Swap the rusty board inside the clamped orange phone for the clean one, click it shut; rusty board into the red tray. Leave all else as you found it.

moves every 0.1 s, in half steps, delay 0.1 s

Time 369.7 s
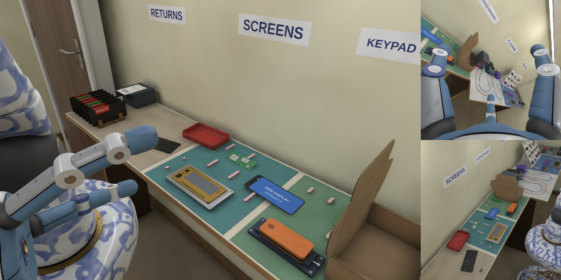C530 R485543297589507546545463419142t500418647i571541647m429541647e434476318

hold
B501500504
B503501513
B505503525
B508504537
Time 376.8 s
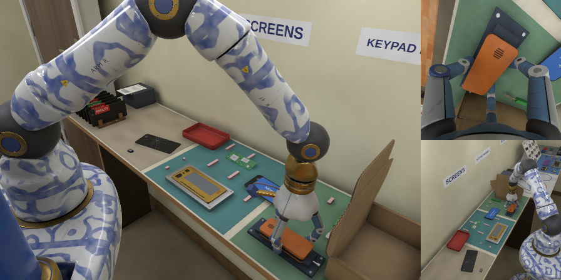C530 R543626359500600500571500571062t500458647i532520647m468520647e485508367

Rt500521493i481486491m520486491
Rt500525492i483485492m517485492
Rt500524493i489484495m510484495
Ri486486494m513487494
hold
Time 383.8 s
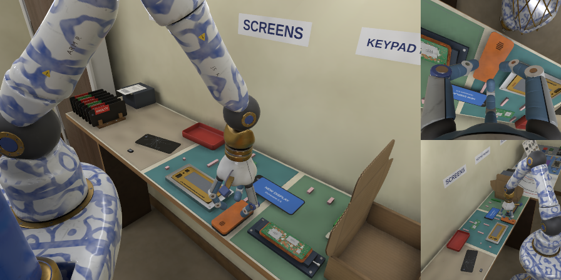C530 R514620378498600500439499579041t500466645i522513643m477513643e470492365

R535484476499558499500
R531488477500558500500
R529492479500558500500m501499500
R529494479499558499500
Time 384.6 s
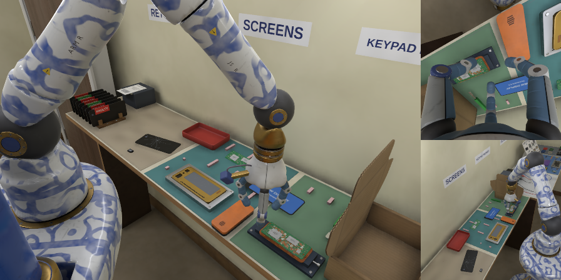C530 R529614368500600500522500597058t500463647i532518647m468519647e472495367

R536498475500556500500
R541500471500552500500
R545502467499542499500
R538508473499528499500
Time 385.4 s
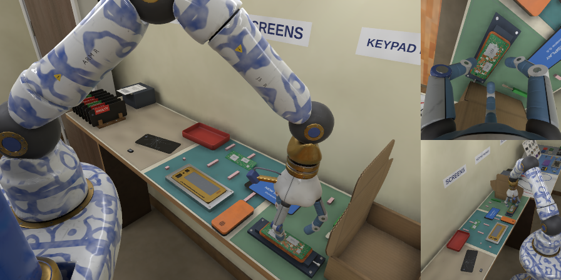C530 R542617358499600500571500571058t500463647i532518647m468519647e481503367

hold
hold
hold
R499512501499500499500
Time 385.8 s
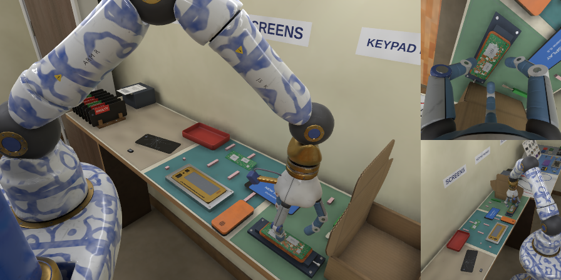C530 R543617359500600500571500571058t500463647i532518647m468519647e481503367

R497524503499500496500
R499524501
R499518499
R500514500
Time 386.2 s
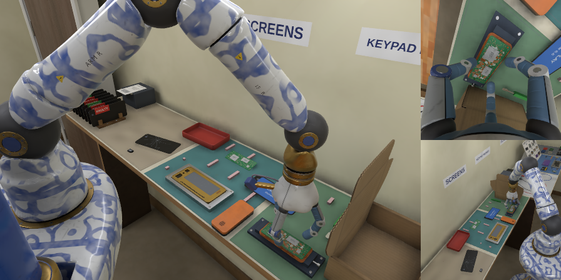C530 R542621359501600499571499571058t500463647i532518647m468519647e482504368

R500512500
hold
R500502500
Rt500503500i497499500m503498500
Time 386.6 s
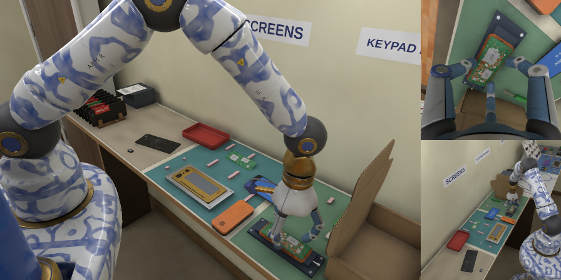C530 R542623359501600500571499571058t500463647i532518647m468519647e483506367

Rt500508500i492496500m508495500
Rt500512500i489494500m511494500
Rt500501499i498499499m501499499
Rt500503499i497497499m503498499
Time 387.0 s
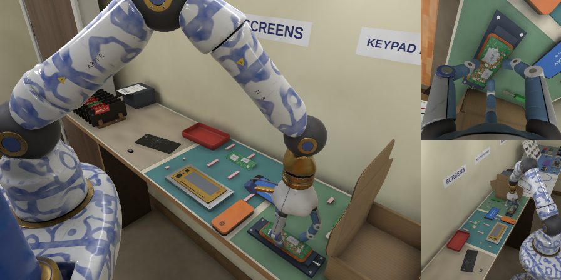C530 R542623359502600500571499571042t500471647i525516647m475515647e483506368

Rt500502500i497497499m503497499
hold
Rt500503500
hold
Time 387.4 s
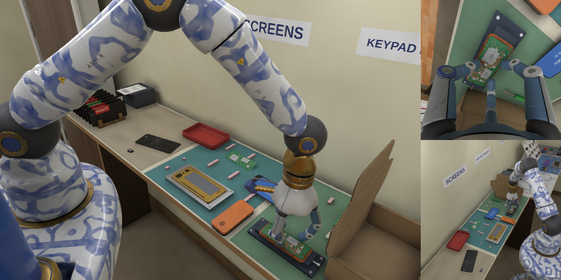C530 R542623359501600499570499571041t500471647i524515647m476515647e483506368

R500500500
R500490500
R500480500
R500476500
R500476500
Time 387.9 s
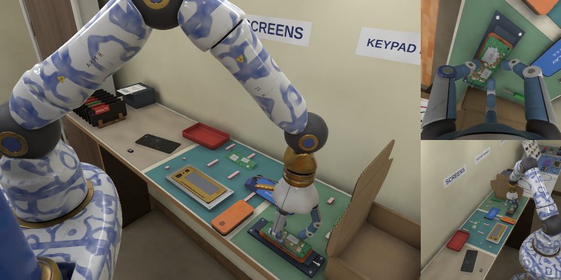C530 R542621359501600499571499571040t500471647i524514647m476515647e482505368

R500486500
hold
R500498500
hold
hold
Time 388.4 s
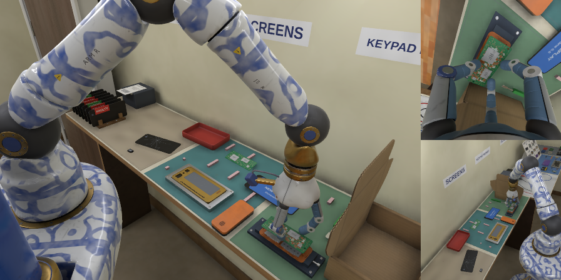C530 R542618359501600499570499571040t500471647i524514647m477514647e481503368

hold
R498480504
R494458514500500494500
R483444537499500484500
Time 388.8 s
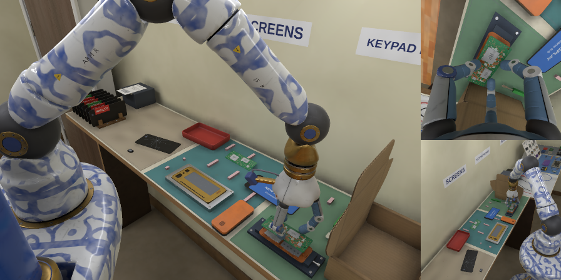C530 R542616359502600499570499571040t500471647i523514647m476514647e480502368

R473436563501500475500
R464442585506500459500
R456454597511498447500
R455466601517496444500
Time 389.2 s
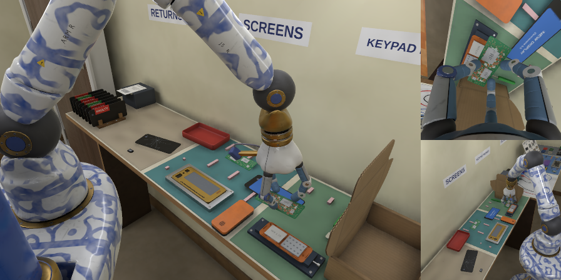C530 R538605369517598501569487571040t500471647i523514647m476514647e463488372

R456476603522496444500
R455484601528496450500e473484468
R453486608532492457500
R454490616532490473500
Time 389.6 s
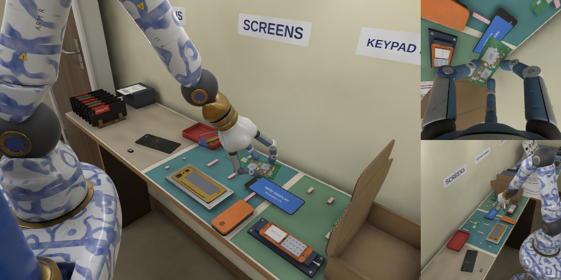C530 R528597395559579517552447567040t500471647i523514647m477514647e449480369

R455496617530488489500
R457500616525486501500
R457504616519488512500
R461508617507490526500
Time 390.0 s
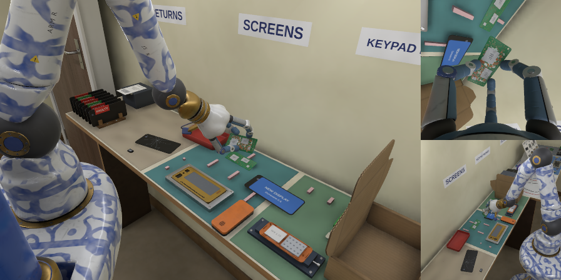C530 R517595421566565538539428557040t500471647i523514647m477514647e451482372

R463510613497490535500
R470508585492492532500e488504543
R479506557489494526500
R485506543489496521500
